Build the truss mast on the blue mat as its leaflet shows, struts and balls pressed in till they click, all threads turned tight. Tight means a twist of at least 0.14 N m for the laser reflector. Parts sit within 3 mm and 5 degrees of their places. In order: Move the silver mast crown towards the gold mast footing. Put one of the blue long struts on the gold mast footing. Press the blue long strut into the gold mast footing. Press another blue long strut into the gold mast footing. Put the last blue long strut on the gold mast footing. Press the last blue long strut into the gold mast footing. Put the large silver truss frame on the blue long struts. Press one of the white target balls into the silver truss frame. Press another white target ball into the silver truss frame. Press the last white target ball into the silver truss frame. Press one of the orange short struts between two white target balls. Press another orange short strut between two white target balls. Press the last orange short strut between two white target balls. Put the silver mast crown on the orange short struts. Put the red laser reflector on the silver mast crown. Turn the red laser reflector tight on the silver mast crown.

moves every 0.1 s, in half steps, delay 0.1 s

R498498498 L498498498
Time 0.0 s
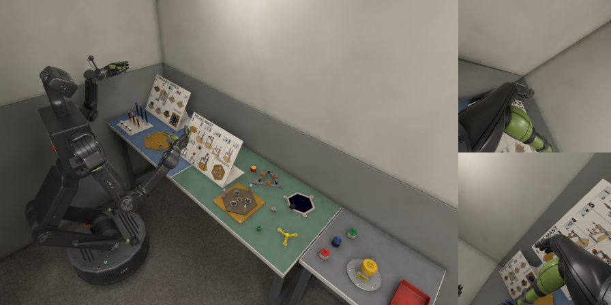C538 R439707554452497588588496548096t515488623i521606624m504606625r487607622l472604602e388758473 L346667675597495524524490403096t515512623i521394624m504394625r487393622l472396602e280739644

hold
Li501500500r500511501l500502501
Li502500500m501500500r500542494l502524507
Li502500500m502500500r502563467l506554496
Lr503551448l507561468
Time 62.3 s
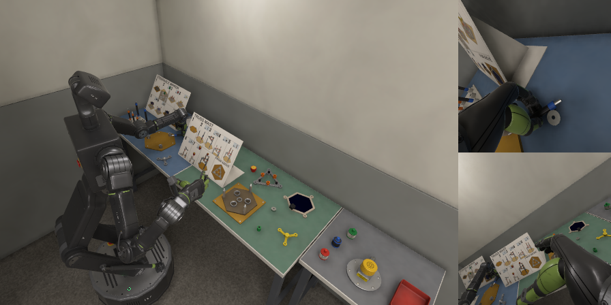C538 R469690448468530590594501533096t515488623i521606624m504606625r487607622l472604602e416737397 L431781652499599486526487404010t515466625i524440626m507440625r490460563l479461557e378729587

L496500498r500500497l501500498
Ll500499498
hold
Lt500493498r500499498l500499498
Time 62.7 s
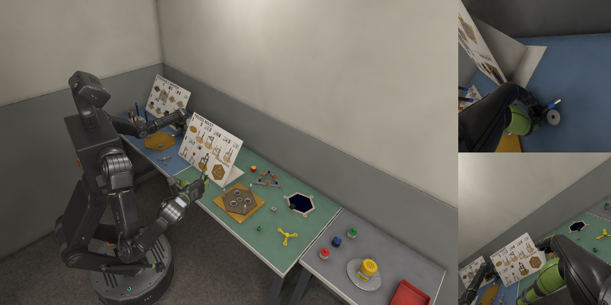C538 R469690448469530590594500533096t515488623i521606624m504606625r487607622l472604602e416737397 L431781652499599486525487404010t515465625i524440626m507441626r490459560l479460554e378729587

hold
L498500500
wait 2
L498486500
L498474502
L498466506
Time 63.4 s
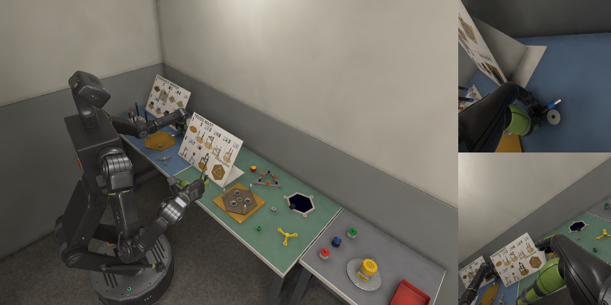C538 R469690448468530590594501533096t515488623i521606624m504606625r487607622l472604602e416737397 L431779652499599486526486404010t515466625i524441626m507441626r490459560l479459554e378728587

L496464506
L494462505
L490462505500500498500
L480466500503502488500
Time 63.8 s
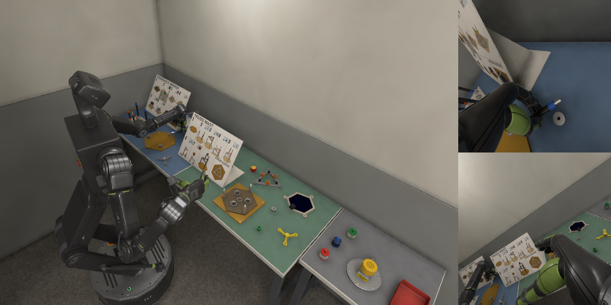C538 R469690448468530590594500533096t515488623i521606624m504606625r487607622l472604602e416737397 L430771653499599486525487404010t515466625i524441626m507441626r490459560l479459554e377728588

L468470497506506476500
L454470494508508471500
L446468493509508467500
L445470491509508465500
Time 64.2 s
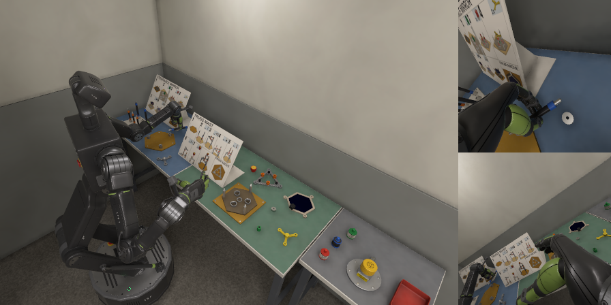C538 R469690448468530590594500533096t515488623i521606624m504606625r487607622l472604602e416737397 L423765652519598491518488402010t515466625i524441626m507441626r490459560l479459554e363739585

L447470491509508465500
L449470492507508464500m499505498r500499499
L448470494507508464500e426532474
L449472492505508462500
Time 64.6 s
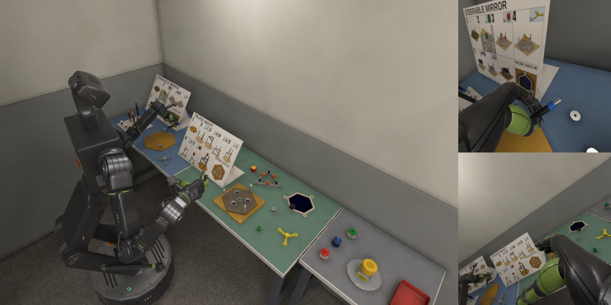C538 R469690448468530590594500533096t515488623i521606624m504606625r487607622l472604602e416737397 L414758650543590495509490401010t515466625i524441626m506441626r490458559l479459554e347748580

L449472490505508462500
L449474484505508464500
L452476478505510464500
L458480472503510464500
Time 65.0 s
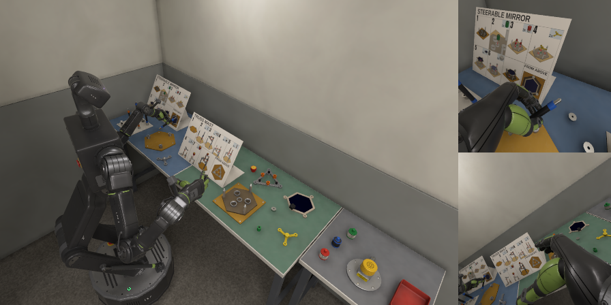C538 R469690448468530590594500533096t515488623i521606624m504606625r487607622l472604602e416737397 L404752647566575494500493400010t515466625i524441626m506441626r490458559l479459554e334753571

L463484465501508464500
L469490459501508464500
L476494454501508464500
L482500452501510462500e443504437
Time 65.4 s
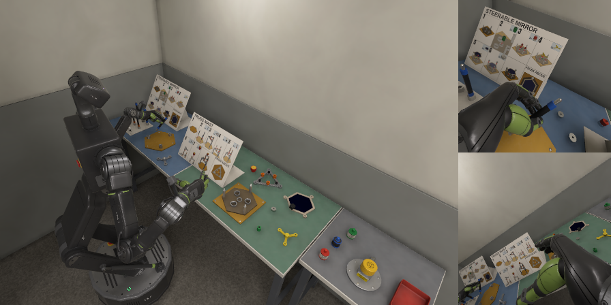C538 R469690448469530590594500533096t515488623i521606624m504606625r487607622l472604602e416737397 L399749639581558491493495400010t515466625i524441626m506441626r490458559l479459554e326757557

L488502451499510462500e422494447
L492506449497510464500e424488451
L496508448497510464500e436486454
L498510448497508462500e443486457
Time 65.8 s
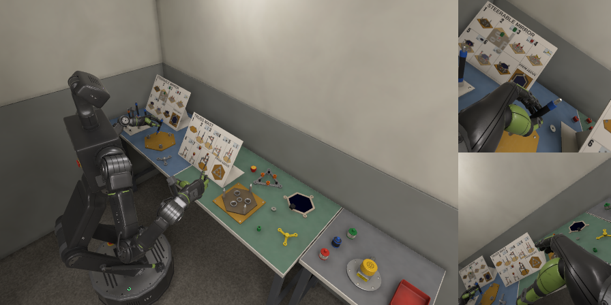C538 R469690448469530590594500533096t515488623i521606624m504606625r487607622l472604602e416737397 L397749626594530484484497401010t515466625i524441626m506441626r490458559l479459554e311755547

L498508450497508462500e455486462
L498508454495508465500e475492464
L497512460495508469500e497498464
L500524472498506478500e506502472
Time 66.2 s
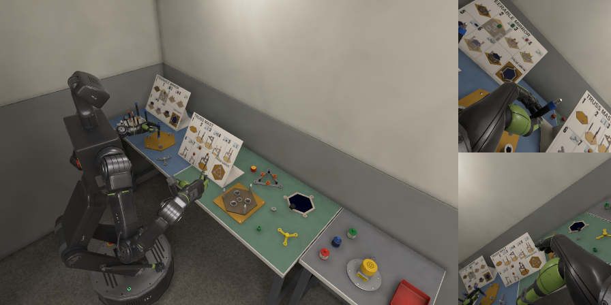C538 R469690448469530590594500533096t515488623i521606624m504606625r487607622l472604602e416737397 L396750616597506478478499402010t515466625i524441626m506441626r490458559l479459554e305753539

L501532486e505502484
L500522496e502502494
L500508500e500500498
Le500498500
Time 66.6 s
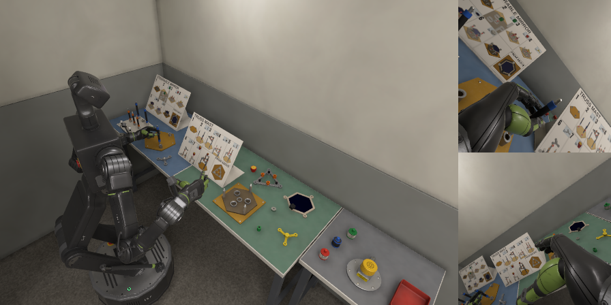C538 R469690448469530590594500533096t515488623i521606624m504606625r487607622l472604602e416737397 L396755614597501477477500403010t515466625i524441626m506441626r490458559l479459554e305753536

hold
L502500502498500498500m500505497
L504504502t500492498m500506497l500500499e496500504
L504506502496500500500r499499499e489498509
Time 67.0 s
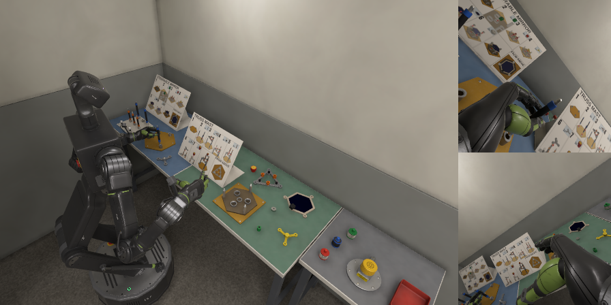C538 R469690448469530590594500533096t515488623i521606624m504606625r487607622l472604602e416737397 L396755614597500477477499403010t515466625i524441626m506441625r490458559l479459554e305753537

L502508500e489496507
L502510500e494496505
L500516502r500500499l500499499e498498504
L500522502e504502502
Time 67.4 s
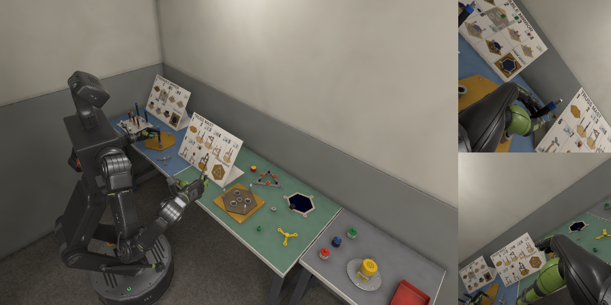C538 R469690448469530590594500533096t515488623i521606624m504606625r487607622l472604602e416737397 L397757613597500477477498403010t515466625i524441626m507442625r490457558l478459553e304752538

L500524502e506504501
L500522502e504502500
L500514502e502500502
Le502500500
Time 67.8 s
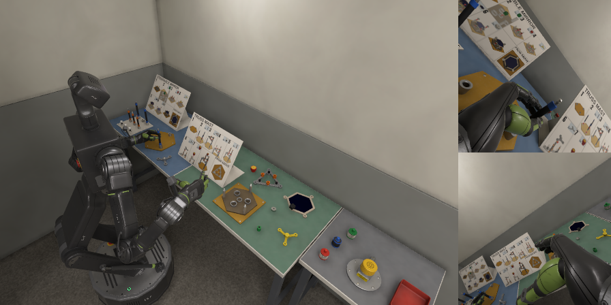C538 R469690448469530590594500533096t515488623i521606624m504606625r487607622l472604602e416737397 L397762613597500477477498403010t515466625i524441626m507442625r490458557l478458552e305753538

hold
hold
Lt500496499i500502499m500502499
Lt501500500i500500501m500501500
Lt500502500i500498500m500498500
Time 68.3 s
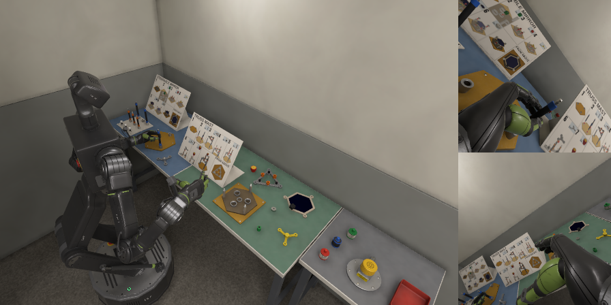C538 R469690448469530590594500533096t515488623i521606624m504606625r487607622l472604602e416737397 L397762613597501477477498403012t515468625i524441626m507441625r490458557l478458552e305753538

L502500502500500498500t500504500i500496500m500496500
Lt500509499i500490499m500490499r500500502l500500501
Lt500507499i500492499m500492500l500502504
Lt500504500r500503504l500501503
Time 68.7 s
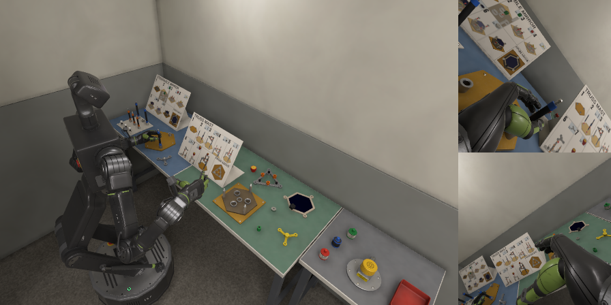C538 R469690448469530590594500533096t515488623i521606624m504606625r487607622l472604602e416737397 L397762613597500477477498403027t515474624i524433625m507433625r490458559l478459553e306753538

Li500499500r500503504l501502505
Lr500502504l501501504
Ll501501503
Lr500500502l500500502
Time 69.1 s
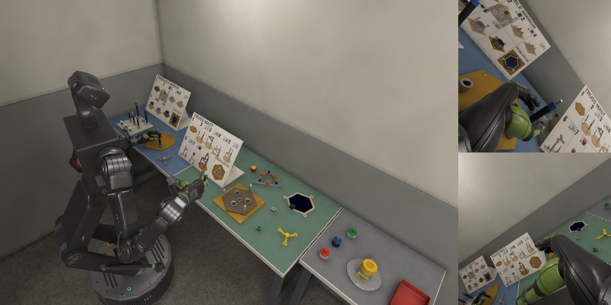C538 R469690448469530590594500533096t515488623i521606624m504606625r487607622l472604602e416737397 L397762613597500477477498403029t515475625i524432625m507432625r490461564l478461559e306753538

Lr500500502
hold
Lr500499501
Lr500499501l501500500
L500502504
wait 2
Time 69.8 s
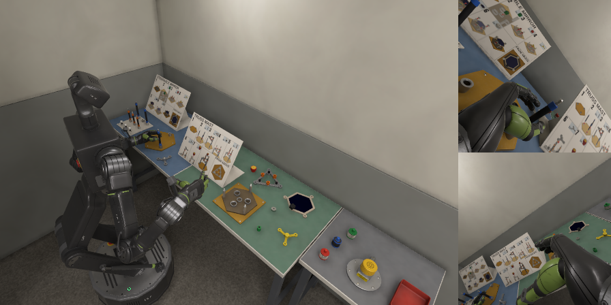C538 R469690448469530590594500533096t515488623i521606624m504606625r487607622l472604602e416737397 L397762614597500477477498403029t515475625i524432625m507432625r490460566l479461560e306753538

hold
L475500508
L453500514500500502500
L452494520501504508500
L466486523505510516500
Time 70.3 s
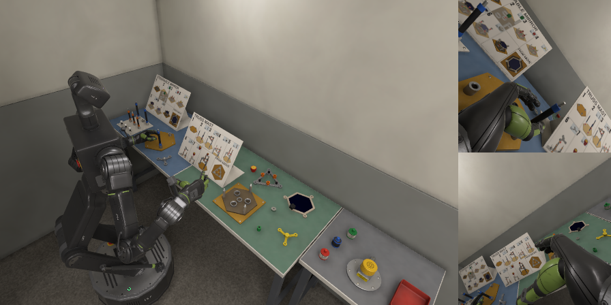C538 R469690448469530590594500533096t515488623i521606624m504606625r487607622l472604602e416737397 L389762616597502476476498403029t515475625i524432625m507432625r490460566l479461560e301751539

L480482526506514525500e434460569
L490480529508516529500e433450583
L496476528509516531500
L500474524511518531500
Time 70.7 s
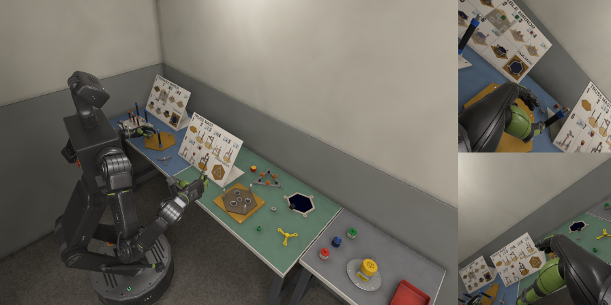C538 R469690448469530590594500533096t515488623i521606624m504606625r487607622l472604602e416737397 L386759621593520468467498405029t515475625i524432625m507432625r490460566l479461560e288741555

L505472516513518531500
L511470509513516531500
L516470497513516531500
L519474488516518529500
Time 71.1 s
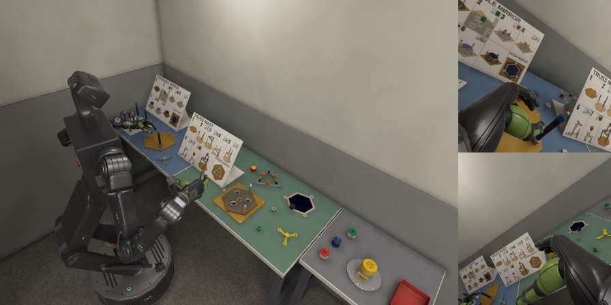C538 R469690448469530590594500533096t515488623i521606624m504606625r487607622l472604602e416737397 L387753623578546459454498411029t515475625i524432625m507432625r490460566l479461560e280725573

L521476484518518528500
L521478484516516527500
L519480486514514525500e503434556
L515486487512512519500e507452541
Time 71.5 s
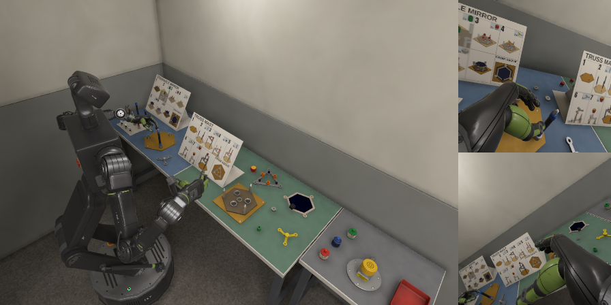C538 R469690448469530590594500533096t515488623i521606624m504606625r487607622l472604602e416737397 L391749620562565457444498417029t515475625i524432625m507432625r490460566l479461560e279710587

L509492493509506511500
L504496498
hold
hold
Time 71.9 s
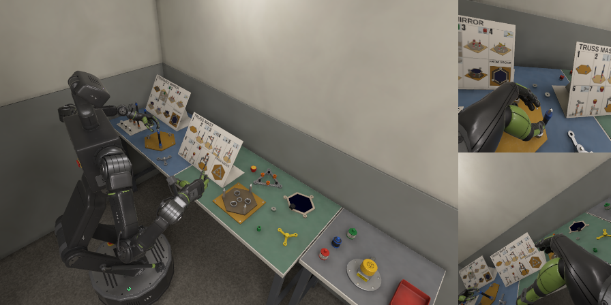C538 R469690448469530590594500533096t515488623i521606624m504606625r487607622l472604602e416737397 L392748619558570458442499419029t515475625i524432625m507432625r490460566l479461560e280707589

hold
hold
L502498498
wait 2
L500498500
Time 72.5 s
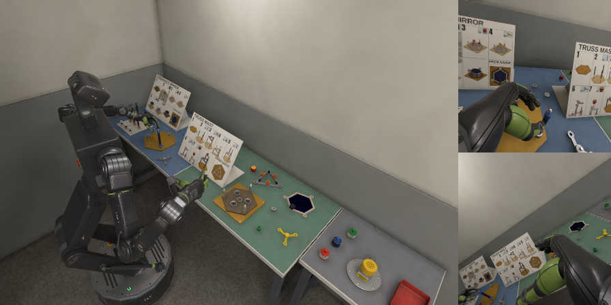C538 R469690448469530590594500533096t515488623i521606624m504606625r487607622l472604602e416737397 L392748618558570458442499419029t515475625i524432625m507432625r490460566l479461560e280707589

hold
L502500500
L508506495500502500500
L513512489
L517516487
L519520488
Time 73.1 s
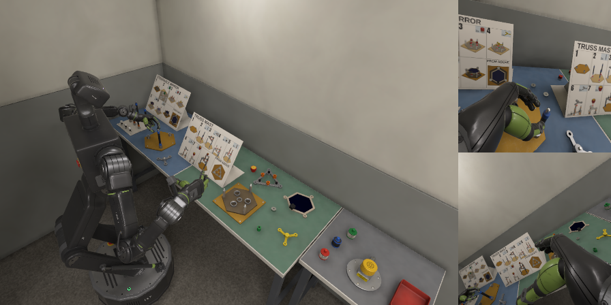C538 R469690448469530590594500533096t515488623i521606624m504606625r487607622l472604602e416737397 L394750617557570457441499419029t515475625i524432625m507432625r490460566l479461560e281708591

L519520488
L517518487
L511510491
hold
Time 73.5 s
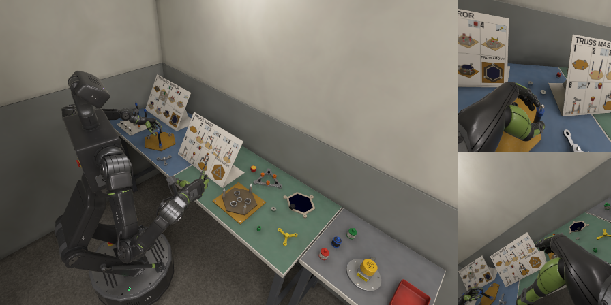C538 R469690448469530590594500533096t515488623i521606624m504606625r487607622l472604602e416737397 L397754614557570457441499419029t515475625i524432625m507432625r490460566l479461560e284710592

L502500500
hold
hold
Lt500493500i500505500m500505500
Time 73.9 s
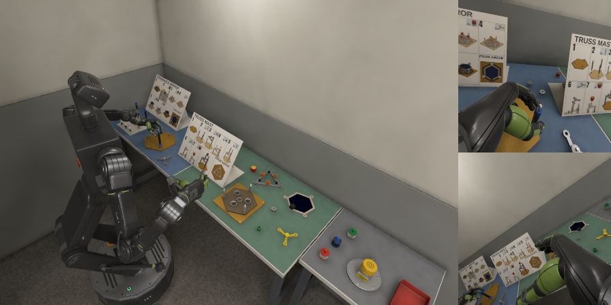C538 R469690448469530590594500533096t515488623i521606624m504606625r487607622l472604602e416737397 L398754614557570457441499419028t515475625i524432625m507432625r490460566l479461560e284710592

hold
Lt500494500i500505500m500505500
Lt500494499i500505500m500505500
Lt500495500i500505500m500505500
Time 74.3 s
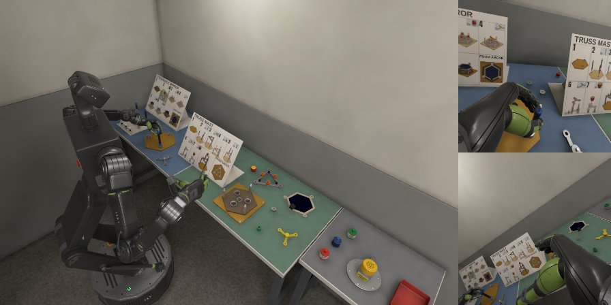C538 R469690448469530590594500533096t515488623i521606624m504606625r487607622l472604602e416737397 L398754614557570457441499419013t515467624i524439626m507439625r490460566l479461560e284710592

Lt500495500i500505500m500505500
Lt500501500i500506500m499500500
Li500506500
Lt500494498i499502499m500503499r500500499
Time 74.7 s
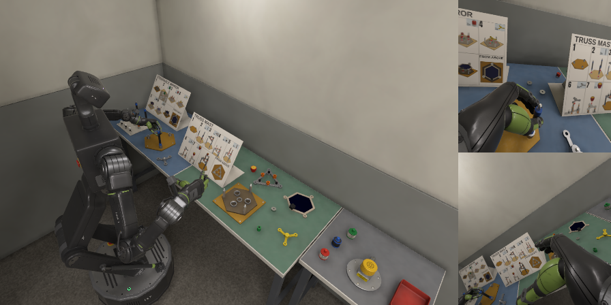C538 R469690448469530590594500533096t515488623i521606624m504606625r487607622l472604602e416737397 L398754614557570457441499419011t515468625i524443626m506440625r490460566l479461560e284710592

Lt501489498m500504499r500500497l500500498
Lt501491498m500503499
Lr500500497l500500497
Lt500494498i500503499r500500497
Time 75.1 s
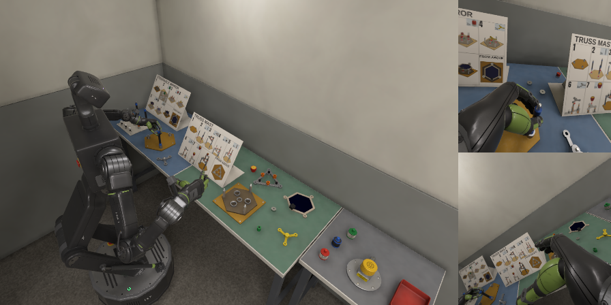C538 R469690448469530590594500533096t515488623i521606624m504606625r487607622l472604602e416737397 L398754614557570457441499419009t515464625i524442626m506440625r490460563l479461557e284710592

L500498500m500504499l501499498
Lr500499498l500499498
hold
hold
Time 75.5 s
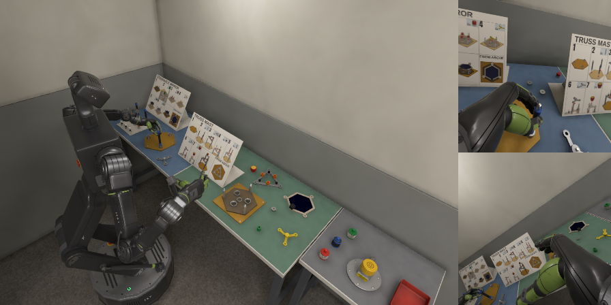C538 R469690448469530590594500533096t515488623i521606624m504606625r487607622l472604602e416737397 L398754614557570457441499419009t515465624i524442626m506440626r490459560l478460555e284710592

Lt501489496i499505498m500506497
L500502498t502481494i498509497m499510496r500499499l501500499
L500508498t503476491i498511496m499512494r500499498l500499498
L502514500r500499497
L500520500500500502500t502476490i498511496m499513494l500499498
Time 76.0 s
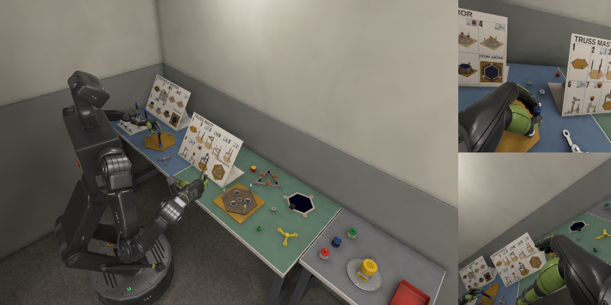C538 R469690448469530590594500533096t515488623i521606624m504606625r487607622l472604602e416737397 L398755614558570458441500419006t517463624i524443625m506442624r490458558l478459553e284710592

L498526500t502473488i497512495m499513494r499499498
L498530500t501471486i496514494m499514493l500500499
L498530500l500500499
Lt500471486m499514494
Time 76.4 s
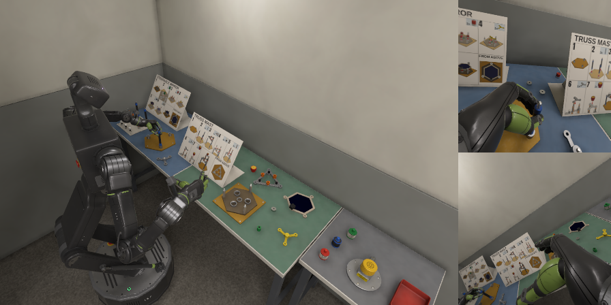C538 R469690447469530590594500533096t515488623i521606624m504606625r487607622l472604602e416737397 L398756614559570458441501419004t519462624i523444625m506442624r489457557l478459552e284711592

hold
hold
L496516500
L496506500
L496496502498500504500
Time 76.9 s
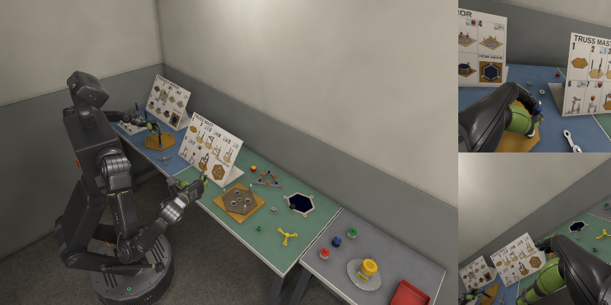C538 R469690448469530590594500533096t515488623i521606624m504606625r487607622l472604602e416737397 L398756613558570458441500419004t519462624i523444625m505442624r489457556l478458551e284711592

L498486502e496486504
L498486502
hold
hold
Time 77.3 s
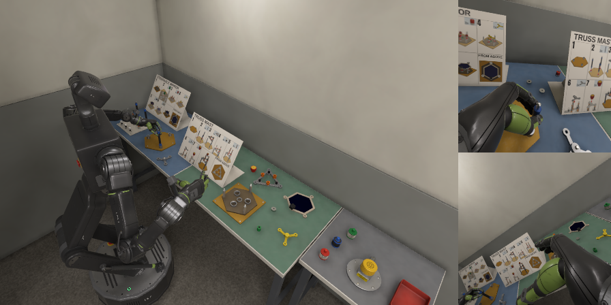C538 R469690448469530590594500533096t515488623i521606624m504606625r487607622l472604602e416737397 L398755613556571457441498420005t517462624i522444625m504441625r489457556l478458551e284709592

hold
L500494504t501485494i500507497m501508497
L500500504t500501500i500501500m500501500
Lt500502500i500498500m500498500
Lt499503500i500496500m499495500
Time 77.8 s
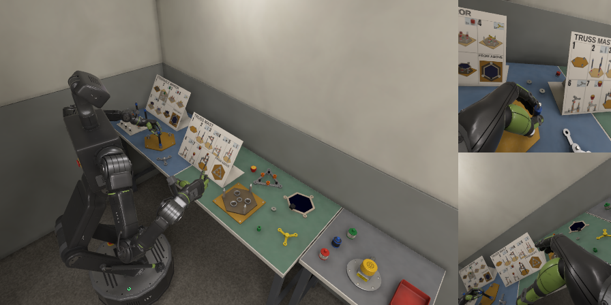C538 R469690448469530590594500533096t515488623i521606624m504606625r487607622l472604602e416737397 L398755613557570458441499419010t517466624i523442625m505440625r489457556l478458551e284710592

Lt499510500i500490500m500489500r500500502l500500501
Lt498511500i500488500r500502504l500500503
Lt498508500i500493500m502496501r500501503l500501503
Lt499502500i501498500r501503504l501502505
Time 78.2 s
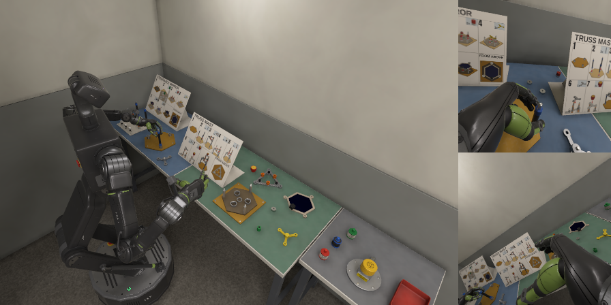C538 R469690448469530590594500533096t515488623i521606624m504606625r487607622l472604602e416737397 L397755614557570457441499419029t516475624i523431625m505430625r490459560l478459554e284709592

L491490507r501502504l501501503
L479474516
L464462523500498500500r500500502l500500502
L452458524500494500500r500500502
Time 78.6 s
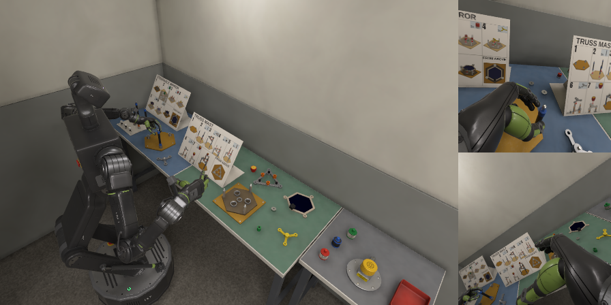C538 R469690448469530590594500533096t515488623i521606624m504606625r487607622l472604602e416737397 L393750617557570458442499419028t515475624i524432625m506432626r491461564l478460557e281706591

L436460525500488500500
L420462525500480500500r500499502l501501502e461546414
L411468535500474500500e474566403
L414474545500474498500e482548422
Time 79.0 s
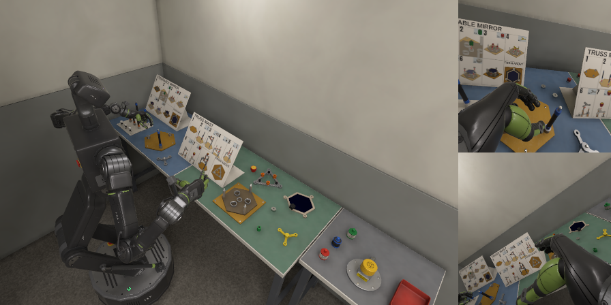C538 R469690448469530590594500533096t515488623i521606624m504606625r487607622l472604602e416737397 L375741624564570468456500410028t515475624i524432625m506432626r491460566l479461560e273714574

L425484560498474498500
L434494575498474500500
L441498583498474500500
L445498586500474498500
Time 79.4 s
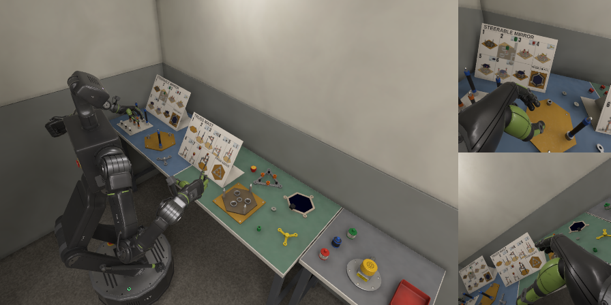C538 R469690448469530590594500533096t515488623i521606624m504606625r487607622l472604602e416737397 L360740641570569480474499404028t515475624i524432625m506432626r491460566l479461560e272717568

L447500584500472498500e503498510
L447500584500472498500e503494514
L451502586500474500500
L458506589500474500500
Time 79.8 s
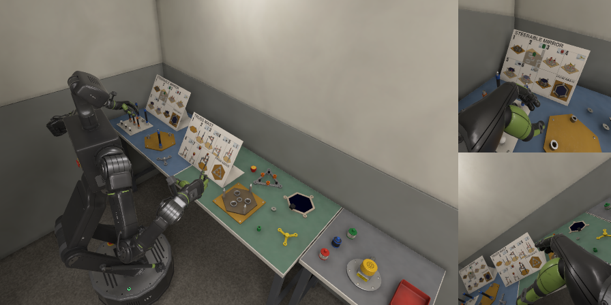C538 R469690448469530590594500533096t515488623i521606624m504606625r487607622l472604602e416737397 L349740660573568494493499400028t515475624i524432625m506432626r491460566l479461560e273716572

L478516591500472498500
L503528589500472498500
L517532580502476500500
L521528564502480500500
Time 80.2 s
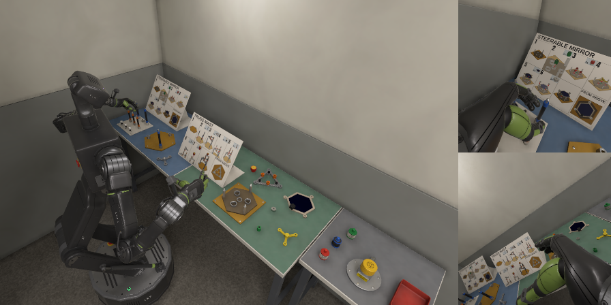C538 R469690448469530590594500533096t515488623i521606624m504606625r487607622l472604602e416737397 L349746678573567508511500401028t515475624i524432625m506432626r491460566l479461560e279716581

L517518540500486500500
L509506515
L504500502
hold
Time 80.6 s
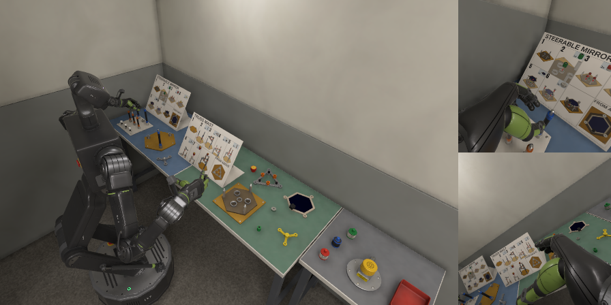C538 R469690448469530590594500533096t515488623i521606624m504606625r487607622l472604602e416737397 L350748682573567511515499401028t515475624i524432625m506432626r491460566l479461560e282716585

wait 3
L502500498
hold
L502500498
hold
hold
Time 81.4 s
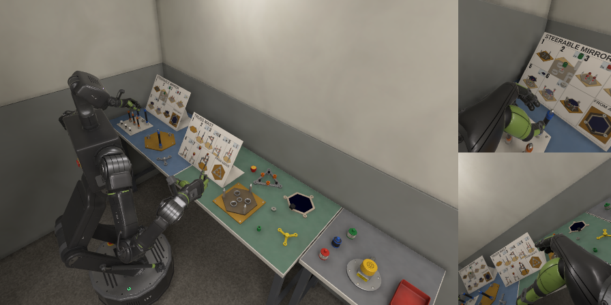C538 R469690448469530590594500533096t515488623i521606624m504606625r487607622l472604602e416737397 L351748681573567511515500401028t515475624i524432625m506432626r491460566l479461560e282716585

L514508501
L524516502
L530520505
L530520505e513502513
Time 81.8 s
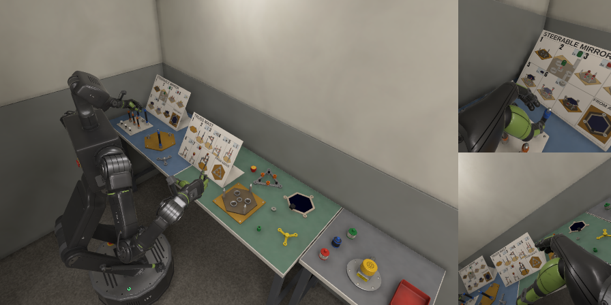C538 R469690448469530590594500533096t515488623i521606624m504606625r487607622l472604602e416737397 L354751682573567511515499401028t515475624i524432625m506432626r491460566l479461560e284717587

L530520505
L526518502500500498500
L516510501
hold
